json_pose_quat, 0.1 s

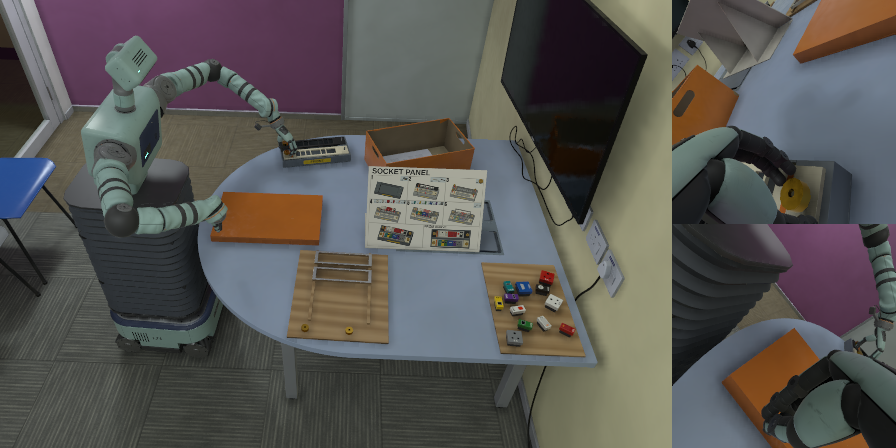R 379 -220 132, 0 0 -100, -17 99 0, 0, tips 13 35 104, 20 41 105, 5 41 105. L 529 356 61, -1 1 -100, -89 46 1, 37, tips 13 -14 104, 20 -64 105, 6 -64 105. Base. Camera 874 -1530 1419, -5 73 -68, 100 8 2
{"right": {"position": [0.379, -0.220, 0.132], "rotation": [0.000, 0.086, -0.996, -0.002], "gripper": 0.000, "thumb": [0.013, 0.035, 0.104], "index": [0.020, 0.041, 0.105], "middle": [0.005, 0.041, 0.105]}, "left": {"position": [0.529, 0.356, 0.061], "rotation": [0.002, 0.522, -0.853, -0.006], "gripper": 0.037, "thumb": [0.013, -0.014, 0.104], "index": [0.020, -0.064, 0.105], "middle": [0.006, -0.064, 0.105]}, "base": [0.000, 0.000, 0.000]}

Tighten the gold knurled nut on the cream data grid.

{"right": {"position": [0.379, -0.219, 0.132], "thumb": [0.013, 0.038, 0.103], "index": [0.019, 0.039, 0.104], "middle": [0.006, 0.040, 0.104]}, "left": {"position": [0.529, 0.354, 0.061], "rotation": [0.002, 0.678, -0.735, -0.003], "index": [0.020, -0.065, 0.105]}}
